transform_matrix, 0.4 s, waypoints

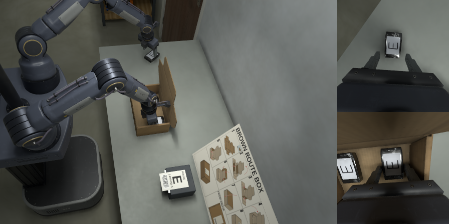R 551 -67 23, 21 0 -98, -1 -100 0, 65. L 613 377 68, 17 13 -98, 62 -79 0, 72. Base. Camera 341 -722 1177, 21 51 -84, 97 -22 12
right matrix: 0.978 -0.010 0.207 0.551 -0.010 -1.000 -0.005 -0.067 0.207 0.002 -0.978 0.023; gripper: 0.065
left matrix: 0.767 0.618 0.169 0.613 0.605 -0.786 0.127 0.377 0.212 0.005 -0.977 0.068; gripper: 0.072
base: 0.000 0.000 0.000

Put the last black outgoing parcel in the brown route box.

right matrix: 0.978 -0.010 0.207 0.543 -0.010 -1.000 -0.004 -0.074 0.207 0.002 -0.978 0.106
left matrix: 0.768 0.618 0.169 0.613 0.605 -0.786 0.128 0.377 0.212 0.004 -0.977 0.068
